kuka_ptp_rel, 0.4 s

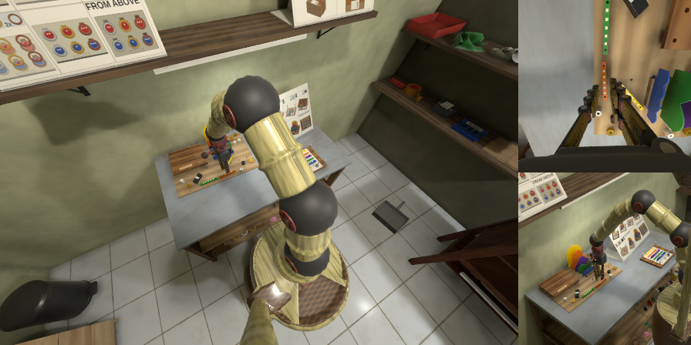R joints -6 18 31 93 0 38 95, 586 60 72, 0 0 -100, 100 3 0, 21. Torso joints 191. Base. Camera 38 159 868, 46 -26 -85, -49 -87 0

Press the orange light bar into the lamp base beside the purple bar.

PTP_REL {A1 -0.25, A2 2.15, A3 1.44, A4 -0.55, A5 -0.06, A6 -3.06, A7 0.80}
